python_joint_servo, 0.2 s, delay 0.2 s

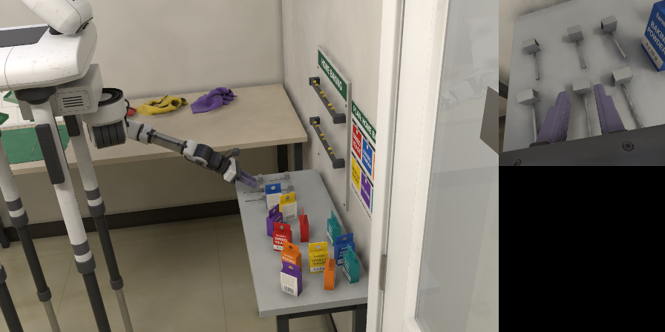R joints -103 73 120 114 -27 -24 138, 692 234 47, 78 -6 -62, -7 -100 0, 30. Torso joints 678. Base. Camera 506 -1520 1093, 9 87 -48, 99 -14 -7
arm.servo_j([-1.798, 1.282, 2.103, 1.996, -0.477, -0.418, 2.415])
arm.gripper.move(0.030)
torso.move(0.678)
base.move(0.000, 0.000, 0.000)

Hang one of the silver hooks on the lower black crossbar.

arm.servo_j([-1.797, 1.220, 2.130, 1.928, -0.455, -0.380, 2.457])
